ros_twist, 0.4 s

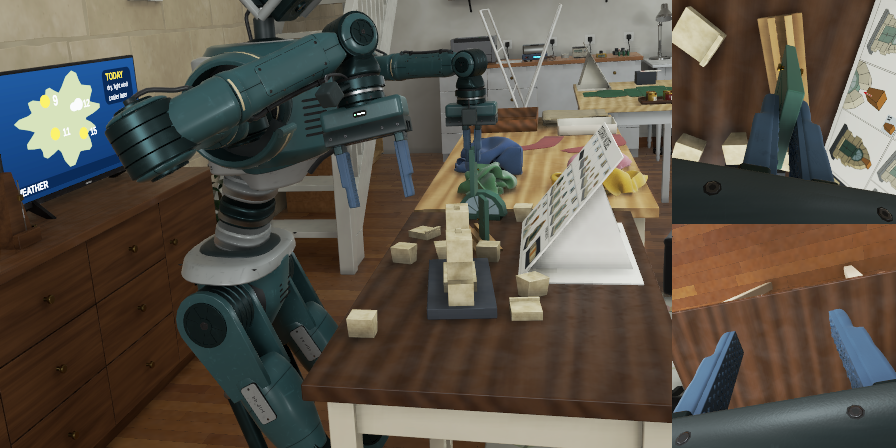R 304 -364 289, 19 -19 -96, -98 -1 -19, 66. L 351 417 189, 1 0 -100, 100 -4 1, 9. Base. Camera 522 -1350 522, -27 93 -26, 96 26 -7

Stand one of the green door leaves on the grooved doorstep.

right_twist: {linear: {x: 0.000, y: 0.000, z: 0.000}, angular: {x: 0.00, y: 0.00, z: 0.00}}
right_gripper: {position: 0.066}
left_twist: {linear: {x: -0.002, y: -0.012, z: 0.092}, angular: {x: 0.02, y: 0.01, z: -0.72}}
left_gripper: {position: 0.000}
cmd_vel: {linear: {x: 0.000, y: 0.000}, angular: {z: 0.000}}
